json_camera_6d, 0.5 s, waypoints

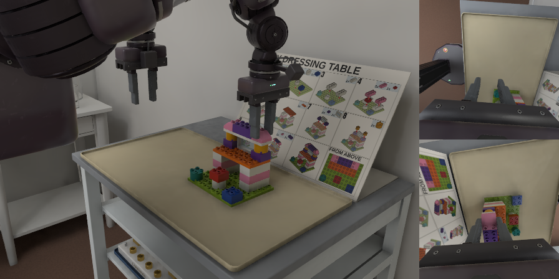R 114 -19 849, 0 93 36, -79 22 -57, 31. L -158 -102 935, 0 94 35, 79 -22 57, 37. Base. Camera 422, 0 -94 -35
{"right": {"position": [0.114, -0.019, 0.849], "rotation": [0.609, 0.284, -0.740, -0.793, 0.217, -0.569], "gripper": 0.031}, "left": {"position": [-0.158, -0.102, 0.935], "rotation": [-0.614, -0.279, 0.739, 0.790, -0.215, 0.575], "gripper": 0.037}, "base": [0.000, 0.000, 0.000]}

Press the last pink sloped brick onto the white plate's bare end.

{"right": {"position": [0.114, -0.023, 0.845], "rotation": [0.609, 0.282, -0.742, -0.793, 0.212, -0.571], "gripper": 0.046}, "left": {"position": [-0.158, -0.101, 0.935], "rotation": [-0.614, -0.280, 0.738, 0.790, -0.215, 0.575], "gripper": 0.037}, "base": [0.000, 0.000, 0.000]}
